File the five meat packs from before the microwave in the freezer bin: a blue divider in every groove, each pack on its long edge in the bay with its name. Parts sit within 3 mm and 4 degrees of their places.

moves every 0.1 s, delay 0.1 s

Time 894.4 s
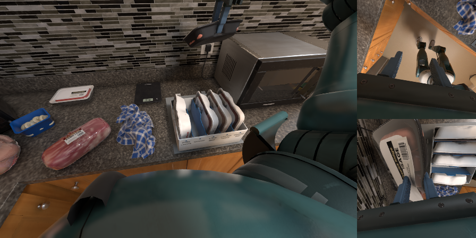C548 R528527385493598516541518410027e580503327 L407533261500600500587500549060e376503197 E471549

R497495493500498500504
R499497498
hold
hold
hold
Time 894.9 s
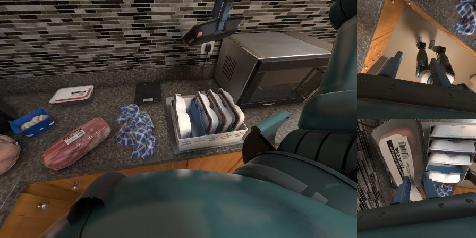C548 R527526382493599515543517411026e581503327 L407533261500600500587500549060e376503197 E471549

hold
hold
hold
hold
hold
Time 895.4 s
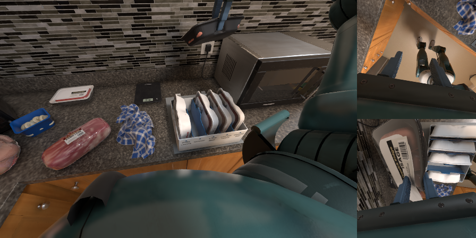C548 R527526382493599515543517411026e581503327 L407533261500600500587500549060e376503197 E471549

hold
hold
hold
hold
hold
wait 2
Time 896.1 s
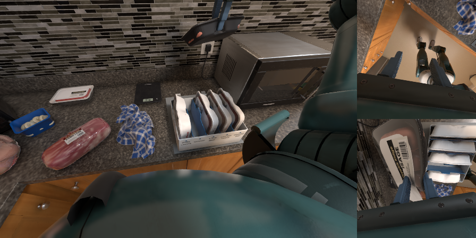C548 R527526382493599515543517411026e581503327 L407533261500600500587500549060e376503197 E471549

hold
hold
hold
hold
hold
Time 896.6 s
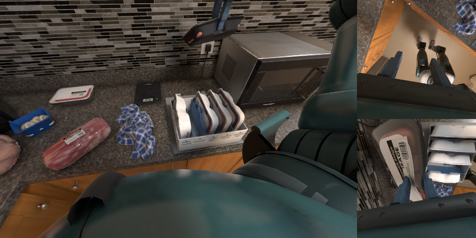C548 R527526382493599515543517411026e581503327 L407533261500600500587500549060e376503197 E471549

hold
hold
hold
hold
B499500499
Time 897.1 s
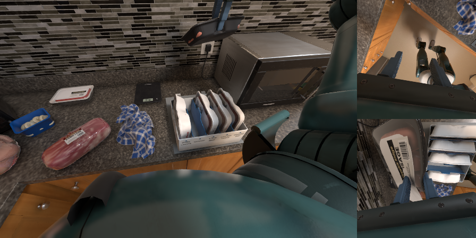C548 R527526382493599515543517411026e581503327 L407533261500600500587500549060e376503197 E471549

B494504493
B483511481
B470520467
B459527455
B453531448
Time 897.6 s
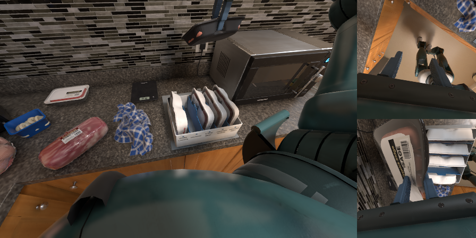C548 R527526382493599515543517411026e581503326 L407534261500600500587500549060e376503196 E471549

R500497497501500501500 B452532447
B455530450
R499498500 B462525458
B472518469
B486509484
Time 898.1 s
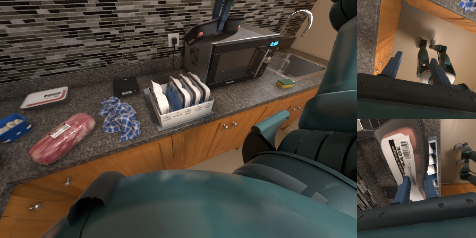C548 R527525382492598516543518411026e582503325 L407533262500600500587500549060e375503198 E471549

hold
hold
hold
hold
hold
